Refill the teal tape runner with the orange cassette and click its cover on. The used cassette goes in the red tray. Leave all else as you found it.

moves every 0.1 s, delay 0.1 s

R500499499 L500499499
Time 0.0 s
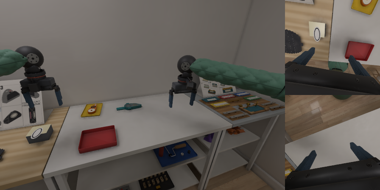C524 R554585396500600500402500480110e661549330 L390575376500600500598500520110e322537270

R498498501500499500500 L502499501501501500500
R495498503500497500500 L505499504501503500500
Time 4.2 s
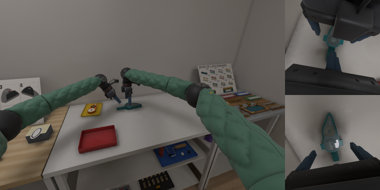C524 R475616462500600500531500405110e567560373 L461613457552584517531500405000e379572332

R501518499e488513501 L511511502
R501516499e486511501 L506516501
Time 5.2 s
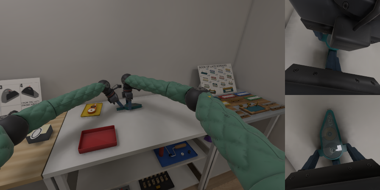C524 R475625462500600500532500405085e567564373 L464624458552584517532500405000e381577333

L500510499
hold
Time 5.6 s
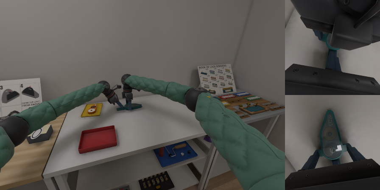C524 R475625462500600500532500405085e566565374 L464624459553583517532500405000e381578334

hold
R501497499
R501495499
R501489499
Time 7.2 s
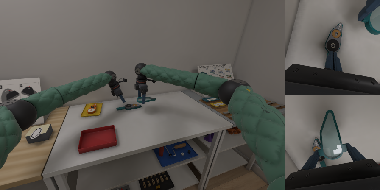C524 R504603443500600500532500405085e608554365 L469613460529595509532499405023e399560342

R519499485 L514500502493500522540
R507499492 L507499500495500515527
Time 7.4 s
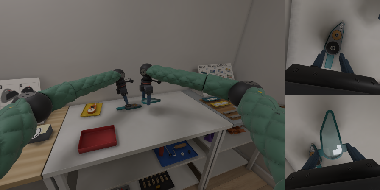C524 R511603439499600500532500405085e612554363 L473614461509600502532499405074e410556345

L504498499498500509500
L500499499499499505500
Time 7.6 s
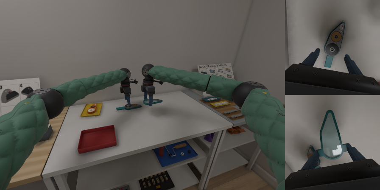C524 R511603439500600500532500405085e613555363 L474614461503600500532499405080e416555346

hold
R500498498 L500499499500500500500
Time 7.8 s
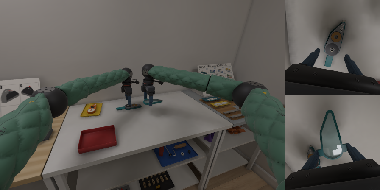C524 R511603439500600499532500405085e613555363 L474614461500600500533500406080e418555347

L499499498
hold
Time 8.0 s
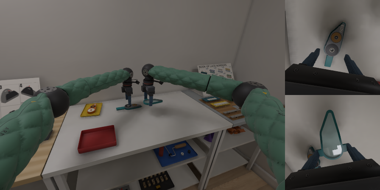C524 R511603438500600500532500405085e613555363 L474614461500600500533500405080e417555346

hold
hold
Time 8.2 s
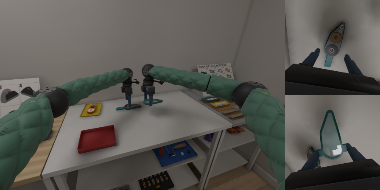C524 R511603438500600500532500405085e613555363 L474614461500600500533500405080e417555346

hold
R499499499
R498499499
hold
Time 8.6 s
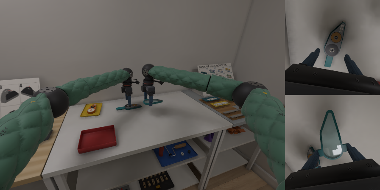C524 R511604438500600500532500405085e613555363 L474614461500600500533500405080e417555346

R498498499
hold
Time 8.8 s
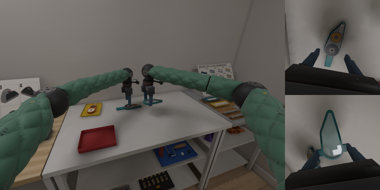C524 R511604438500600500532500405085e613555363 L474614461500600500533500405080e417555346

hold
L499501499
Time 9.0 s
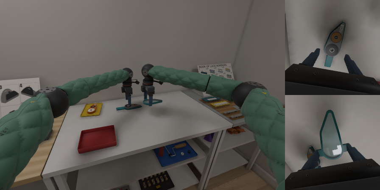C524 R511604438500600500532500405085e613555363 L474614461500600500533500405080e417555346

L499505499
L499510499500501500500e517510502
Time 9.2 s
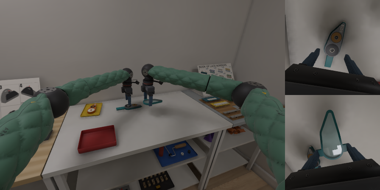C524 R511604439500600500532500405085e613555363 L474616461500600500533500405080e418556347

L499513498
L499513498
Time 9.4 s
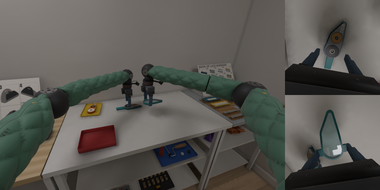C524 R511603438500600500532500405085e613555363 L474618461500600500532500405080e418556347

L499512498
L499509499
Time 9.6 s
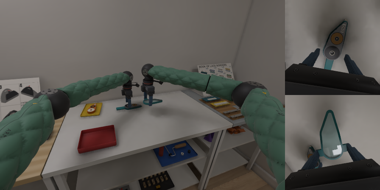C524 R511603438500600500532500405085e613555363 L474622461500600499532499405080e418558347

L499505499
hold
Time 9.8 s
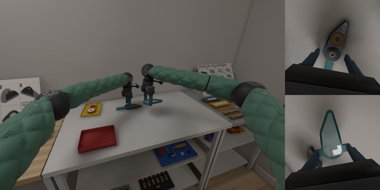C524 R511603438500600500532500405085e613555363 L474623462500600499532499405080e418559347

L499499498
L500499498501500500462
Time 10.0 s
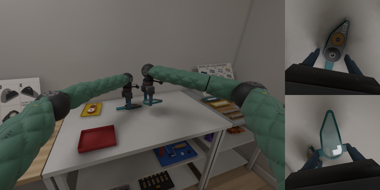C524 R511603438500600500532500405085e613555363 L474623462500600500532499405080e418559347

hold
L499499498
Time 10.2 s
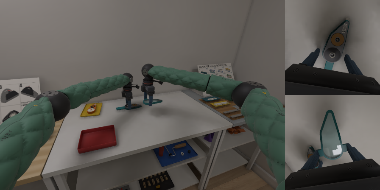C524 R511603438500600500532500405085e613555363 L474623462500600500532500405069e418559347

hold
hold
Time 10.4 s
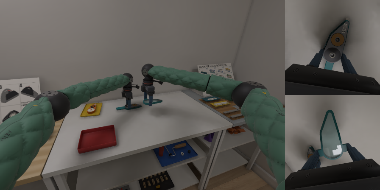C524 R511603439500600500532500405085e613555363 L474623461500600500532500405056e417559347

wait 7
L499495498
L499489498
